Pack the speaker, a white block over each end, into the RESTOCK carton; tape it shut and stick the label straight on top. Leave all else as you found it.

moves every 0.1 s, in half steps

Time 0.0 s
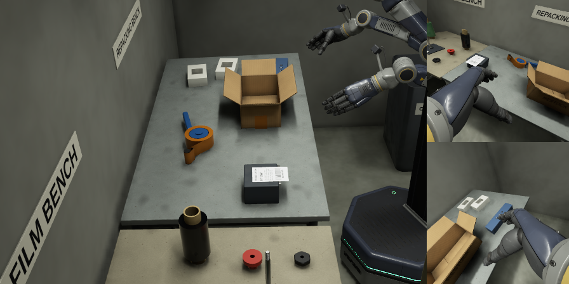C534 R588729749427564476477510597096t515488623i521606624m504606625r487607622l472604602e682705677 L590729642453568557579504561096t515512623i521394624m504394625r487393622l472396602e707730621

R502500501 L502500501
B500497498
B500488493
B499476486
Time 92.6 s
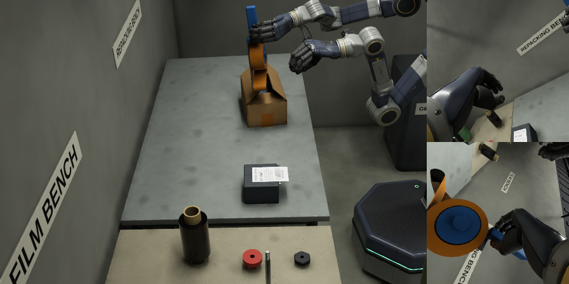C534 R523686690404518521479500402016t515528624i522559625m504558626r487559620l474555609e607707768 L551686620431572494572569503010t515466625i521441625m504441626r488440622l472438609e629738636

Re509564453
Re511558449
Re514554446
Re516548443
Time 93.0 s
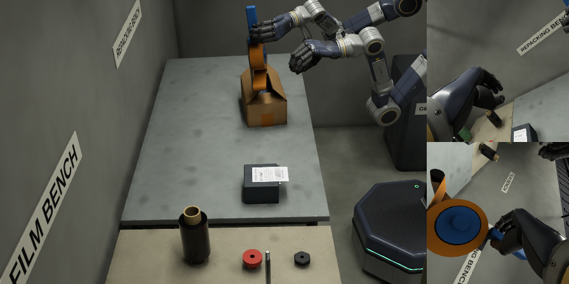C534 R523686690404518521479500402016t515528624i522559625m504558626r487559620l474555609e610720757 L551686620431572494572569503010t515466625i521441625m504441626r488440622l472438609e629738636

Re514542442 Lt500502500i500498500m500498500r500499500l500498500
R498478506e503516461 L502486504t500510500i500490500m500490500r500490500l501492500
R491456516499500502500 L500472510t500518500i500482500m500487499r500484500l498483500
R479440534495500504500 L496474519500504497500t500524500i500477500m500476500r500479500l499478500
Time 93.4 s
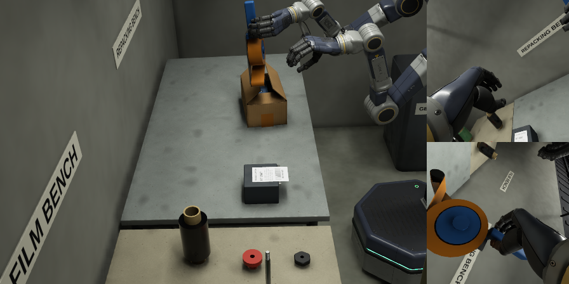C534 R521681692404517520479499402016t515528624i522559625m504558626r487559620l474555609e611724749 L551683621431573494573569503035t515478625i521427625m504430625r487428622l471426610e627736636

R466440552490498503500l501496498 L493488527500506493500t500526500i500474500m500473500r500476500l500479499
R457442565488498504500 L489500534501508491500t500523500i500474500m500477501r500481500l500481496
R451444573487498505500 L488510538501508491500t500516500m500482500r500484499l502488495
R451444576487498505500 L488516541500508490500t500510499m500490499r500489499l501490495
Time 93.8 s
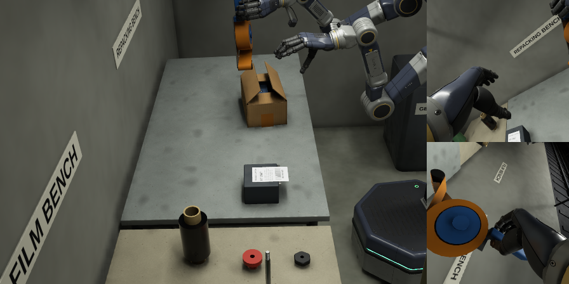C534 R511669706403516518481489402016t515527624i522559625m504558625r487559620l473555608e607716755 L548684629436577498577564499092t515506625i521398625m504401626r487403622l473404606e624733637

R454444575487498505500 L490518542499508492500m500495499r500492500
R456442576485498504500 L490518542499508492500r500496500
R457442578485498504500 L489520544500508490500l499496498
R460444577487498505500 L488520545501510488500
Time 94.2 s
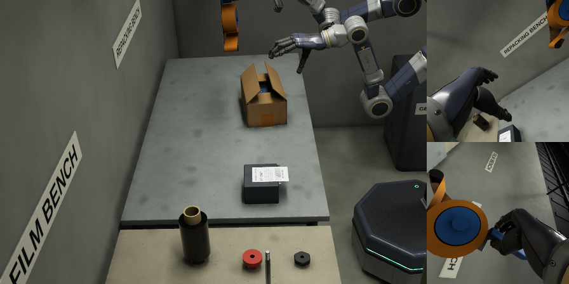C534 R501659721402515515482479404016t515527624i522559625m504558625r487559620l473555608e605707761 L545688637442581501581558495096t515508624i521397625m504398625r487397622l473401605e624733640

R461448580487498505500 L488520548501510488500
R464450585484498506500 L487522550498510489500
R468454587484496506500 L487524552498512489500
R472462591482496504500 L487528557499514487500
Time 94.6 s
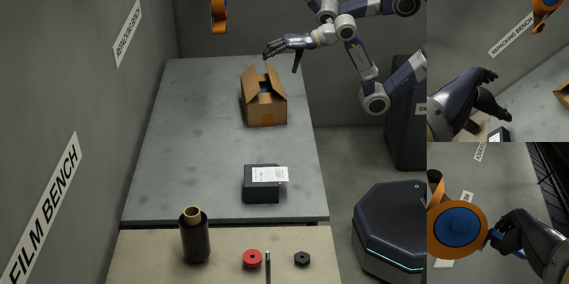C534 R492649739402514511485468407016t514527624i522558624m504558625r487559620l473555608e603697765 L542693648450586505585551487096t515509624i521397625m504398625r487397622l473400605e623732643

R477470594481498506500 L486530561499514484500
R483484596481498506500 L487534567497514483500
R491498599481498506500t498536484i498484493m501489495l502497499 L486536568496516482500
R504518598481498506500 L486536571496518482500
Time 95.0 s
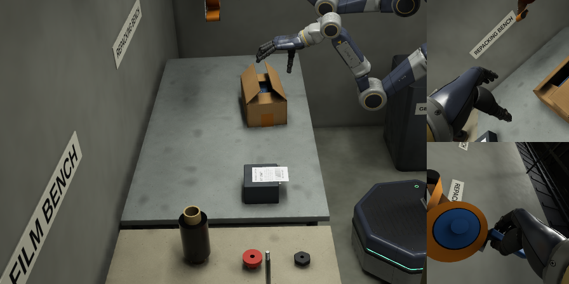C534 R487645761401511507489454412016t514527624i522558624m504558625r487559620l473556608e603690768 L539702663462592508589539476096t515509624i521397625m504398625r487397622l473400605e621729647

R517536590481496506500 L488536570496518482500
R527552580482498504500 L488536565496516482500
R535562569483498503500t499537485m500490496 L490534559494514484500
R541572556487498501500 L493530551495514487500
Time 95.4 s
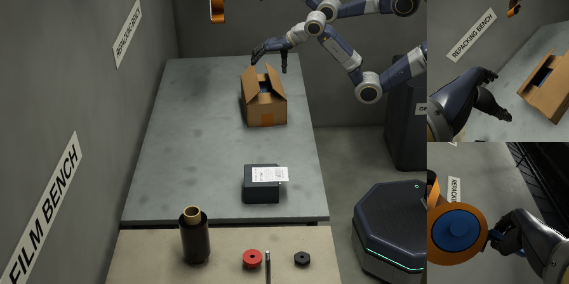C534 R492659781400508503492441420016t513526624i522557624m505557625r487559620l473557609e606698773 L535711679478597507590523463096t515509624i521397625m504398625r487397622l473400605e619725651

R547576548489498502500 L495528545496512488500
R550580540490498503500e532572510 L496524541495512489500
R551580531492498501500t501537484i498486494l501496499e535570505 L496524537495510489500
R552582527493500503500e536568498 L496522534497510490500
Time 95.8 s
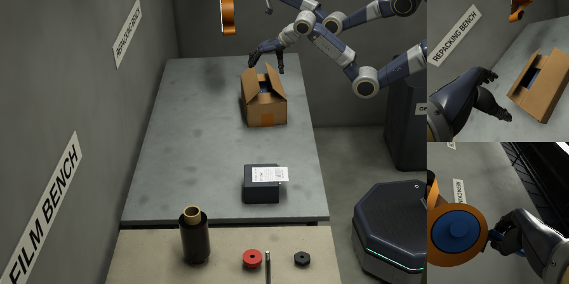C534 R502677790400507502494435424016t513526624i521557624m505558625r487559620l473557609e614715775 L534717689487599505588514454096t515509624i521397625m504398625r487397622l473400605e618722654

R554582524493500503500 L497520532496510492500
R555584519493498500500 L498520528496508492500
R557582516494498501500 L498520528496508492500
R560580516494498501500 L498518528496508492500
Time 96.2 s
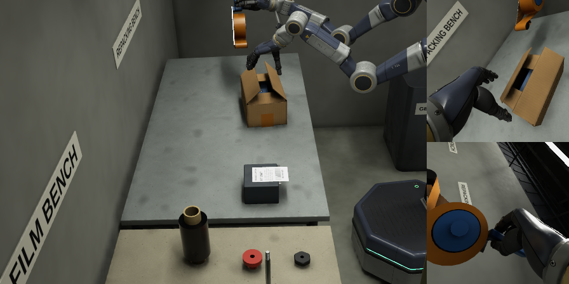C534 R514697795400506501495432427016t513526624i521557624m505558625r487559620l473557609e623730773 L533722695494600502585506448096t515509624i521397625m504398625r487397622l473400605e616718657

R561578511494498501500 L499518526496508492500
R555574509 L499524519496508492500
R545568505497500500500 L500528514496508495500
R530556502 L500532510
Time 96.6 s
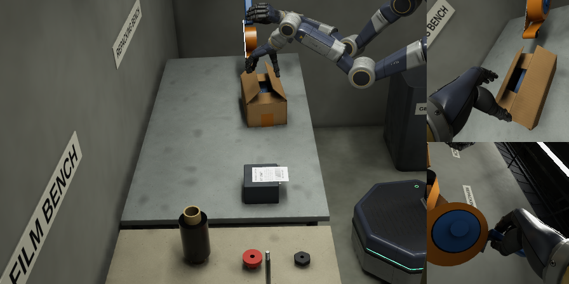C534 R525713797400506500496430429016t513526624i521557624m505558625r487559620l473557609e631739769 L532728700500600499582500443096t515509624i521397625m504398625r487397622l473400605e615715659

R518548498t502537485i499487495l501495498 L501534506
R511530498 L502524501500500500500
hold
hold
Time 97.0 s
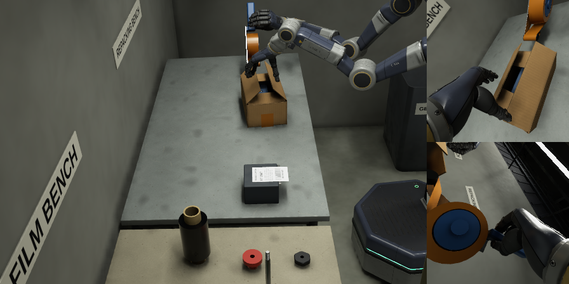C534 R526719798400506500496430429016t513526624i520557624m505558625r487559620l472556609e633741768 L532732701500600499582500443096t515509624i521397625m504398625r487397622l473400605e616716659

hold
R504496498497500500500
hold
Rt503537484r500499500
L503498495
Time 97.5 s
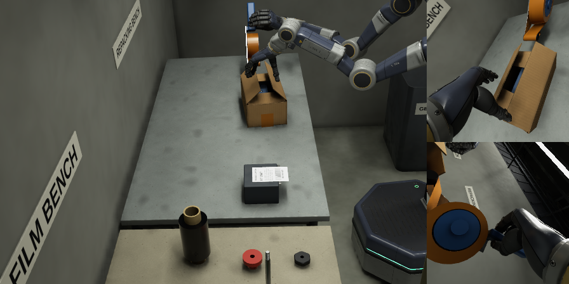C534 R526719798400506500496429429016t513526624i519557624m505558625r487559620l472556609e633742768 L532732701500600499582500443096t515509624i521397625m504398625r487397622l473400605e616717659

hold
L503498495
hold
hold
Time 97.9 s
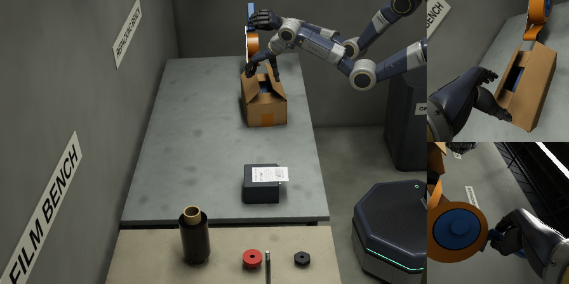C534 R526719798400506500496430429016t514527624i519558624m505558625r487559620l472556609e633741768 L532732700500600499582500443096t515509624i521397625m504398625r487397622l473400605e616717659

R504516501497494498500 L506528499t500495500i500504500m500505500r500505500l500504502
R506540502493488493500 L506560499i500508500
R506558499 L506568499t500495500i500504500m500505500r500505500
R504564491494498498500 L503558500t500496500i500501500m500504500r500504500
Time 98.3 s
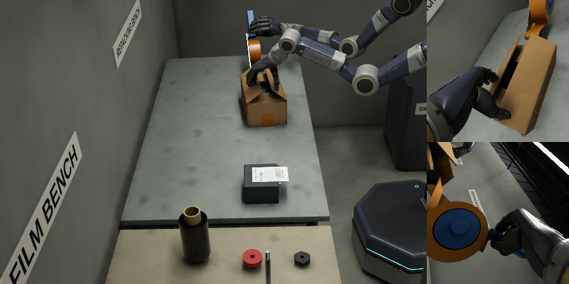C534 R527729798401509495497427431016t514527624i519558625m505558625r487559620l473556609e633740770 L532743700499600499582500443086t515504624i521403625m504403625r487403621l473404606e619722658

R503562482491500499500e506508495 L504554498t500492501i500502501m500502500r500505500l500502501
R502552477487500498500e507510490 L505550496t500490501i500505501m500503500r500502500l500501500
R503532475481502496500e511516478 L505536496t502490501i500506500
R503512475475504494500 Lt503491501i499506500m500503500
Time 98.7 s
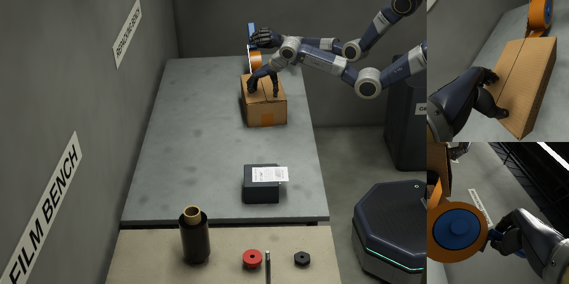C534 R527739793401510495495420440016t513526624i519557624m505558625r487559620l472556609e635743766 L532749701499600500582501443079t512499624i521405626m504406625r487406621l473408608e621725657

R501498481479504495500 Lt503489501i499507500m500503500l499497499
R502496487486502495500t505538484i500489495m500491496r501498500 Lt503488501
R501496488490502497500t507539484i501491496m500492497 Lt503492501i500504501
R501496488490502497500 Lt503496500i500502500m500501500
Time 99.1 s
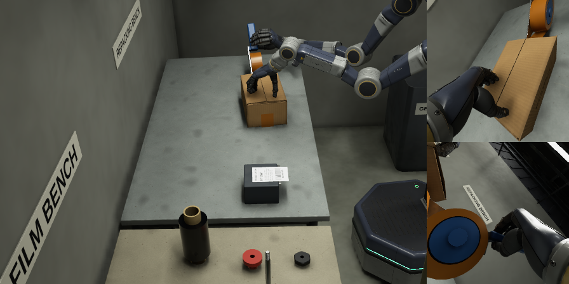C534 R527739792401513496491415448016t510524624i520554623m505557625r488559621l473559609e637746762 L532749701499600500582501443075t513497625i521407626m504407625r487406621l472405607e620725657

R501480488490500497500t509540484i500493497m500493497r500497499 L505514496t502498500
R503464490l500493498 Lt502500500i500501500m500499500
R503452490498498499500t510541484i499494498 L505514496t502501500
R500450486504498501500t511541484i500495498l499492498 Li500499500
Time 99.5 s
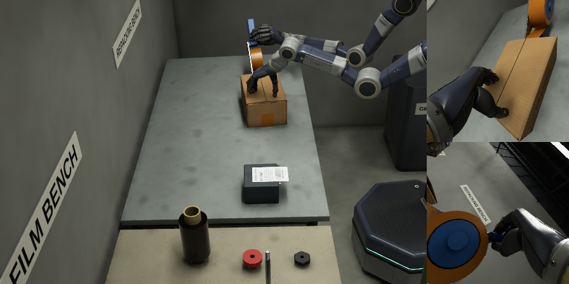C534 R527734791401514496490414449017t509524624i520554623m505557625r488560621l473561609e638747761 L532749701499600500582501443075t513497624i521408625m504408625r487406621l472404607e620725657

R499456480512498501500 Lt502501500
R501464474516498502500t512541483 Lt502502500
R504468473519500501500
R502470472520498502500t513541483
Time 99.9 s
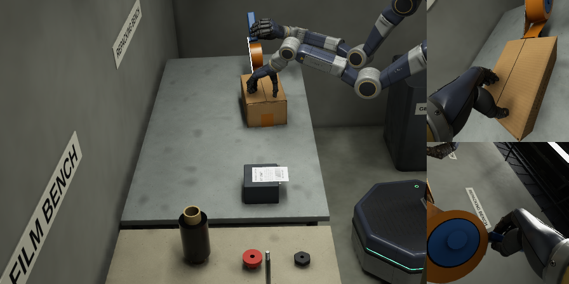C534 R528726788401513498491422438017t510524624i521554623m505557625r488560621l473560609e639747760 L532749701499600500582501443075t513497624i521407625m504407625r487406621l472404607e620725657

R502472472520498502500l499492498
R501472471522498501500
R502472470522498501500t512541483l498492498
R502472470520498502500t512541483
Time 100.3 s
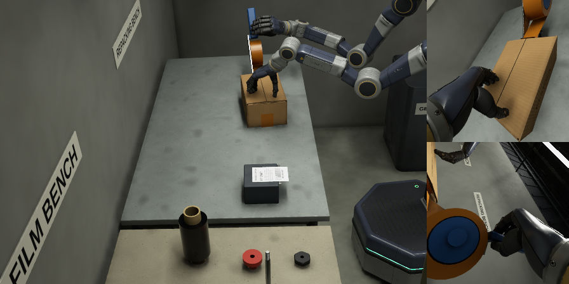C534 R528721782401512500492436423017t512524624i521554623m505557625r488559621l472559609e639747761 L532749701499600500582501443075t513497624i521407625m504407625r487406621l472404607e620725657

R504476471519498501500t512541483r500497499l499492498 Lt502503500
R502476470519498501500t512541483m500494498r500497499
R502478470519500501500l499493498
R502478470519498501500r500497499
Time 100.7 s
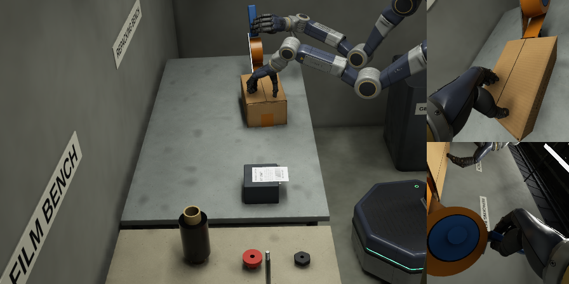C534 R528717777401511502493448415017t513524624i521555624m505557625r488559620l473558609e639747761 L532749701499600500582501443075t513497624i521407625m504407625r487406621l472404607e620725657

R503480468517498500500
R503480468516498502500t512542482 Lm500499501
R503480468518498503500
R503480468519498501500
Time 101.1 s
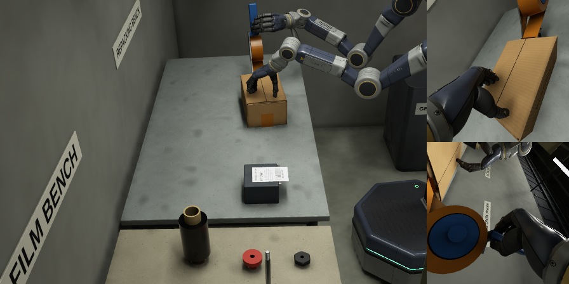C534 R528713771400509502494464407017t514524625i521555624m505557625r488558620l473557609e639747761 L532749701499600500582501443076t514498624i521407625m504407625r487406621l472404607e620725657

R503482468519500501500m500493497
R501484467519500501500
R503486465519498501500r500497499
R503484465519498501500i499492497
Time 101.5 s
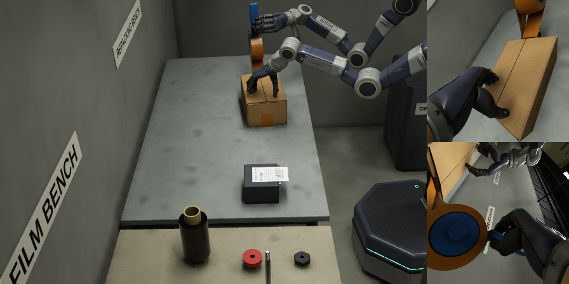C534 R528711766400508503495478403017t515525625i521556624m505557625r487558620l473556609e638747761 L532749701499600500582501443077t514499624i521407625m504407625r487406621l472404607e621725657

R503482461522498501500e498498506
R504480453526498501500
R503480451530498502500
R504480449530498502500t509540483r500497499
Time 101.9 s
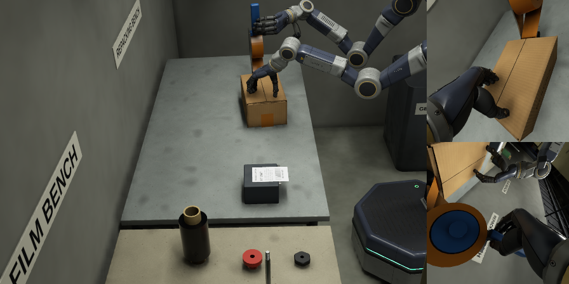C534 R529708757400507504497502400016t516525624i520556624m504557625r487558620l473556609e637746762 L532749701499600500582501443077t514499624i521407625m504407625r487406621l472404607e621725657

R504482449528500502500
R504484446526500501500
R504486446528500502500
R505490445528498502500
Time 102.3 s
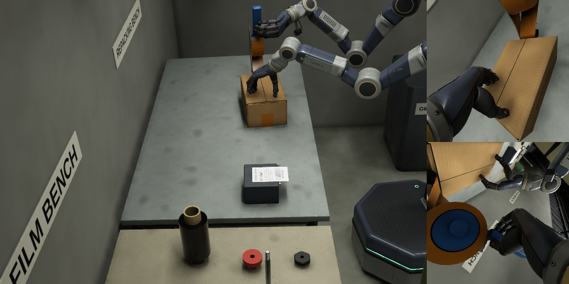C534 R529705746400504504497525403016t516526624i520557624m504557625r487557620l473555609e635745762 L532749701499600500582501443077t514499624i521407625m504407625r487406621l472404607e621725657

R503496443526500501500
R503500441524500500500
R503504441523500502500
R504506442520502502500
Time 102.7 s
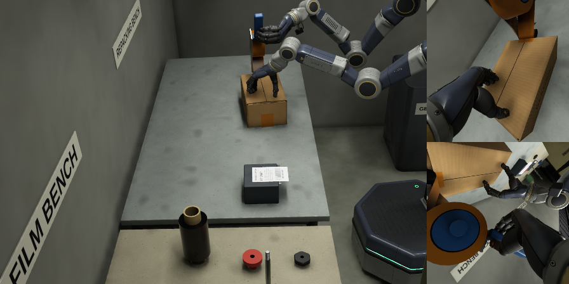C534 R530706735400502505496543410016t516526625i520557624m504557626r487558620l473556609e633744760 L532749701499600500582501443077t514499624i521407625m504408625r487406621l472404607e620725658

R505510437516502502500
R505514437509502501500t508539483r501496498
R505508445499502502500
R504502456492500501500i500493497
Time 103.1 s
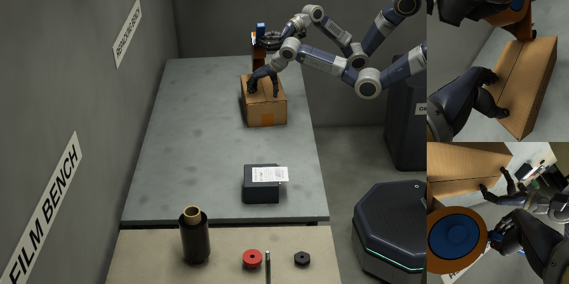C534 R531707724400500507494549413017t514525624i520556624m504557625r487558620l472557609e633745756 L532749700499600500582501443077t514499624i521407625m504407625r487406621l472404607e621725657

R502502472i500494498r500496498l500493498
hold
hold
hold
L509486494504498505500i500499500m499499500r500499500
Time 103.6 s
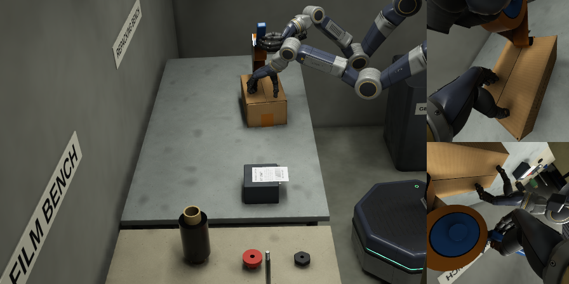C534 R531707722400499507494548413017t514525624i520556624m504557625r487558620l472557609e633745755 L532749700499600500582501443077t514499624i521407625m505407625r487406621l472404607e621725657

L517462493511498513500t501504500i500497500m499496500r500497500l500498499
L532456493517496522500t500506500i500494500m500494500r500495500l500496498
L545472495518494527500t500506500i500494500r500495500l500496498
L544488497517496524500t500504500m500497500l500496498
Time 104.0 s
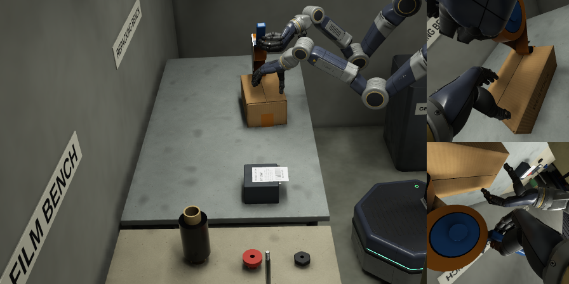C534 R531707722400499507494548413017t514525624i520556624m504557625r487558620l472557609e633745755 L538743700484598510582519447089t515505624i521400625m504401625r487401622l473403606e629736655

L536498498513498519500r500498500
L528502498511498515500
L527504497511496515500t500496500i500504500m500504500r500504500l500504502
L527506500510496517500t500495500i500505500m500505500r500505500
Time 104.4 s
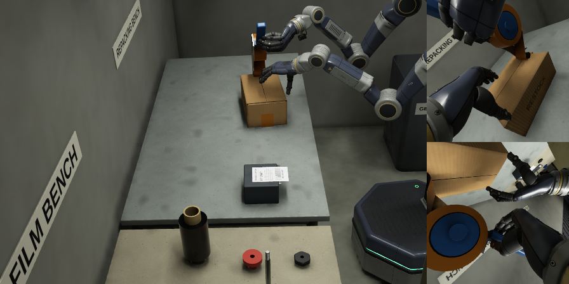C534 R531707722400499506494548413017t514525624i520556624m504557625r487558620l472557609e633745755 L543742700472594517580533450092t515507624i521400625m504400625r487399622l473401605e640745652

L526508501510498517500i500505500m500505500r500505500
L526510501510498517500t500496500i500505500m500504500r500504500
L524512500510498514500t500496500i500502500m500501500r500503500
Rm500493498 L522514501511498515500t500486501i500506501m500504500
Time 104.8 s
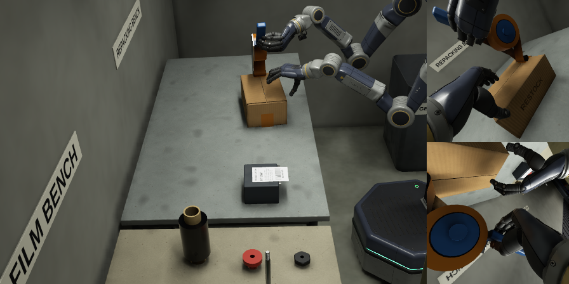C534 R531707722400499506494548413017t514525624i520556624m504557625r487558620l472557609e633745755 L549744700459588523576547455079t515500625i521407625m504406625r487406622l473405607e651752649

L517516500510496517500t500498500i500502500m500501500
Rl501493498 L516518502510496517500t500492500i500506500m500504500
Rt511540483m500493497 L516516502510498517500t500506499i500498499m500499500
L514520500510498517500m500499500
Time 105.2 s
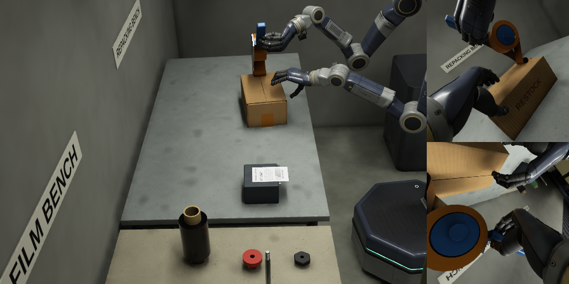C534 R531707722400499506494548413017t514525625i520556624m504557626r487558620l472557609e633745755 L552748701447579530569561462067t515493625i521412626m504409625r487407622l473405607e661756646

L512522501510498517500i500496500
L510522500508498516500
L507522500509496519500
L506526502511496520500
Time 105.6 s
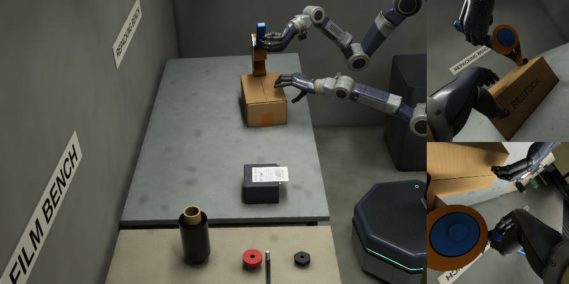C534 R531707722400499507494548413017t514525625i520556624m504557626r487558620l472557609e633745755 L554752701436569534561572468076t515498624i521407626m504408625r487407622l473405607e669758643

L505532503511498520500
L500532503511496520500
R504506488494500498500 L500532500508496513500
R509504470493498500500 L503528500
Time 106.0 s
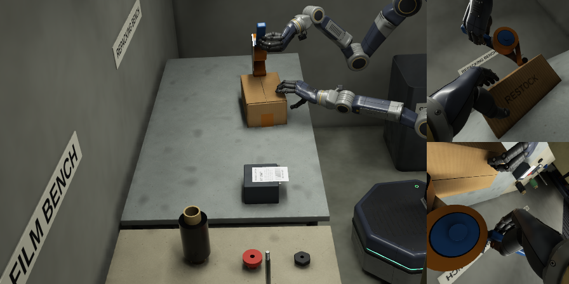C534 R531707722400499507494548413017t514525625i520556624m504557626r487558620l472557609e633745755 L554758702428559536553581474076t515499624i521407626m504408625r487407622l473405607e672758639

R510504448i500494498 L501518498
R508506430 Lm500501500
R505510420497500500500 Li500503500m500503500
R506510419
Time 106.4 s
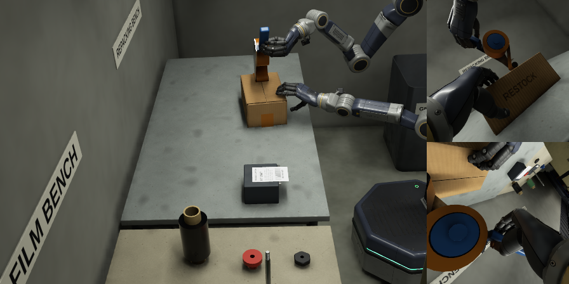C534 R533707707400498505494548412017t514525625i521556624m504557626r487558620l472557609e632746751 L554760702426557537551582475079t515499624i521405625m504405625r487406622l473405607e671758637

R508510420498502499500 Li500504500m500504500r500501500
R506510419 Li500505500m500504500
R505510420498500499500 Lm500505500
R505508420498500499500 Li500505501
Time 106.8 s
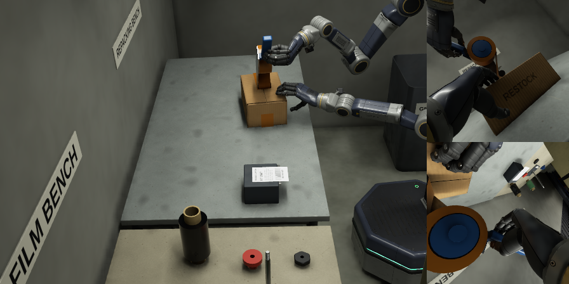C534 R534708693400498506494549413017t514525625i521556624m504557626r487558620l473557609e629744744 L554760702426557537551582475078t515499624i521406625m504406625r487407621l473405607e671758637

R506510419498500499500 Li500505501m500505501
R505510417498500499500 Lm500505501
R505512420503500500500 Li500506501m500506501
R505514423506500499500
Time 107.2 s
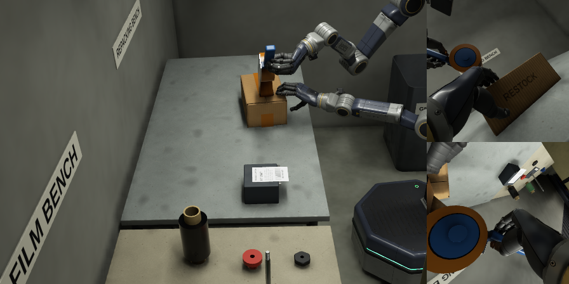C534 R535709673400498506494553415017t514525625i521556624m504557626r487559620l473557610e625740736 L554760702426557537551582475077t515499624i521406625m504406625r487407621l473405607e671758637

R504518432508500499500r501496498 Lm500506500
R503518441508500499500
R503516461508500499500 Li499506501m500506500
R501512481508500499500
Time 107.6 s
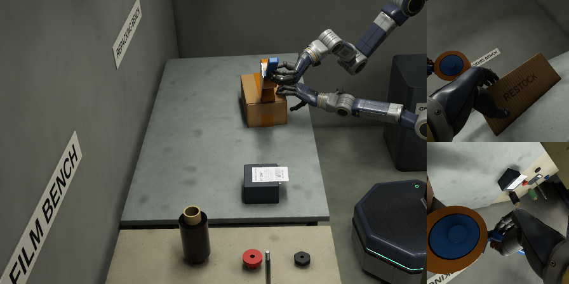C534 R535711661400497506494561421017t514525625i521556624m504557626r487559620l473558610e622736729 L554760702426557537551582475077t515499624i521407625m504407625r487407621l473405607e671758637

R501508491514498498500
R503506492521496498500
R501506491525494496500l500494498 Li500506500
R501504491525496496500i499491497e489482485
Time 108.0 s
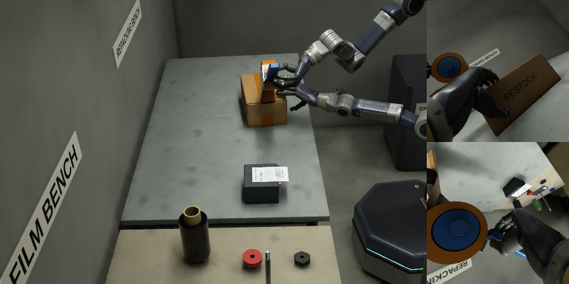C534 R536712659400498503496572430016t516526625i521557625m504558626r487558620l473556609e619733727 L554760702426556537551583475077t515499624i521407626m504407626r487407621l473405607e671758637

R500506490524496497500t508538483i499490496m501492497 Li500506500m500506499
R502508487524496497500i500488496
R502510487524498497500t506536484i500486495m501491496
R500510486523498499500 Lm500506500
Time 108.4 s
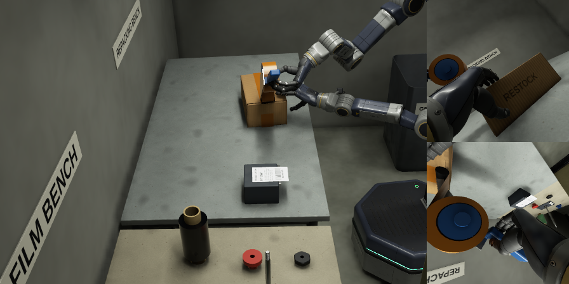C534 R536714655400501500500586448016t519529624i521560626m505559626r488557619l472554609e617728723 L553760702426557537551582475076t515499624i521407625m504407625r487407621l473405607e671758637

R502510484524498500500t503534485i499484494m500490496l501497498
R503508485526498498500
R504508483526498498500
R503510482526498498500t500533486i499482493l502497499
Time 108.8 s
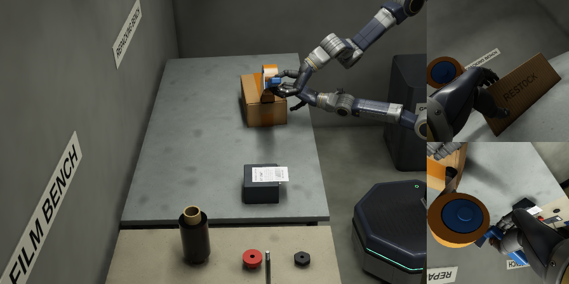C534 R536717652400502499502594466015t521530624i521562626m504559627r488556619l473552607e615723719 L553760702426557537551582475076t515499624i521408625m504407625r487407621l473405607e671758637

R503512482527498500500
R503512482529498501500t498531486i500480492m500489495r500499500
R502508487520498499500 Li499507500
Rt496530486i500478491m501488494 Li499507501
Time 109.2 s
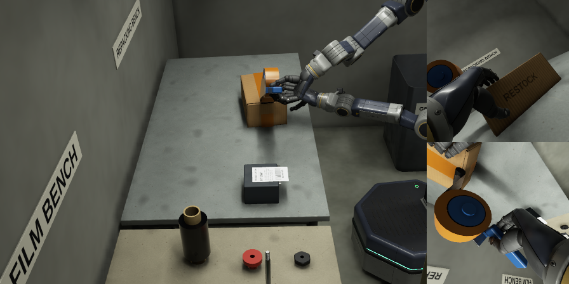C534 R536720648400503498503599485014t522532623i520564626m504559627r488556619l474551607e614719714 L553760702426557537551582475076t515499624i521408625m504407625r487407621l473405607e671758637

Rr500501501
R502498504500500500500 Lm499507501
R500498503t494530487l501500500
R496498488503498495500
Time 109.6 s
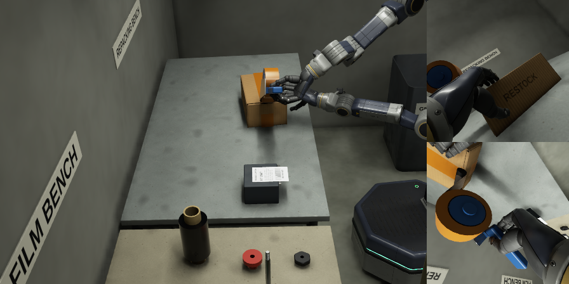C534 R536720648400503498503599485014t521532623i518563626m504559627r488556620l474550607e614719714 L553760702426556537551583475076t515499624i521408626m504408626r487407621l473405607e671758637

R493498468508494489500t493530486r500499500 Lm500506500
R496510460505494489500t493531485m500488493l499504502
R500526468t489529486i502475491m500488494l498504502 Li500506500
R503540485496500499500t487528487i503473490r500499500
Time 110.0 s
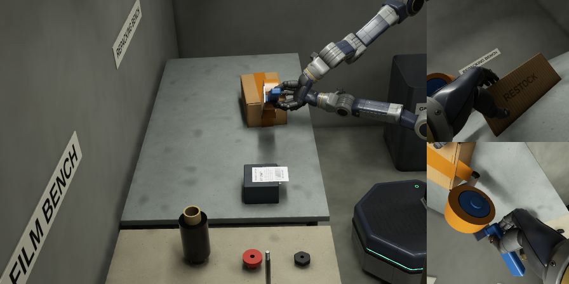C534 R535724641401510495510599488012t524535622i517566626m503558626r488556620l473554608e615714708 L553760702426556537551583475076t515499624i521408626m504408626r487407621l473405607e671758637

R502546501494500501500 Lm500506499
R502538511504498501500t486528487m502488494
R502518518522498501500t486528486i498474490m502487493r500498499
R501504513530498499500t486529486i496476491r501497499
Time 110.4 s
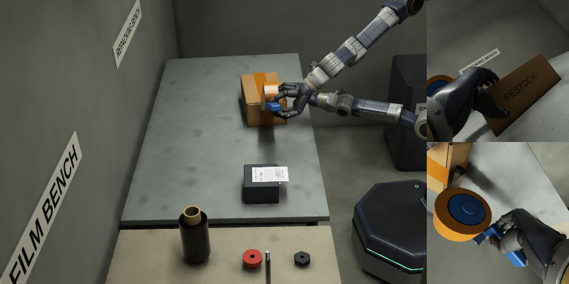C534 R535732642401509495510599491014t523533623i524565627m505559627r488555620l473554609e616717709 L553760702426556537551583475076t515499624i521408625m504408625r487407621l473405607e671758637

R501498506530496499500i496478492r500499500
R502496501527496500500t485530485i498476490m500488494
R503496500527496500500i500474490 Li499506501
R503496500527496500500r500499500
